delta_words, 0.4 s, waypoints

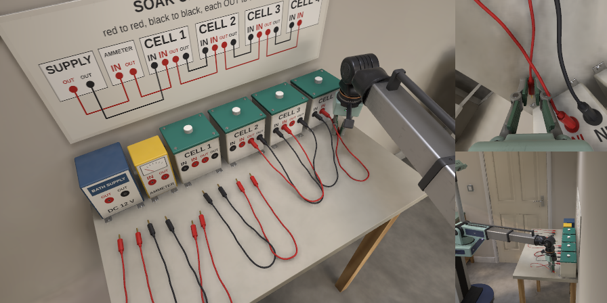R 319 610 670, 2 100 9, -98 0 22, 12. Base. Camera 629, -4 72 70, 100 6 0

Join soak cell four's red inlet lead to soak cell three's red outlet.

R left 7 up 67 near 4 ccw 4 close 11
